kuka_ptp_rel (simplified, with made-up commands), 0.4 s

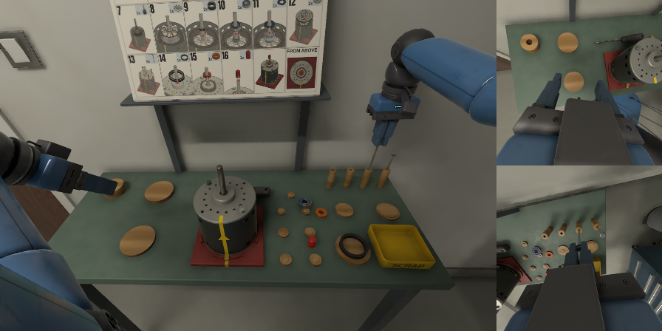R joints 1 30 63 0 -93 4, 612 -221 955, 0 0 -100, -8 -100 0, 9. L joints 48 4 103 33 -93 -65, 452 444 1010, 53 -22 -82, -39 -92 0, 66. Torso joints 832. Base. Camera 105 140 1314, 77 -1 -64, -5 -100 -5

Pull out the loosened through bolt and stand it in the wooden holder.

R: PTP_REL {A1 -0.03, A2 0.74, A3 -6.98, A4 -0.01, A5 6.26, A6 0.05}
R: GRIP(0.0)
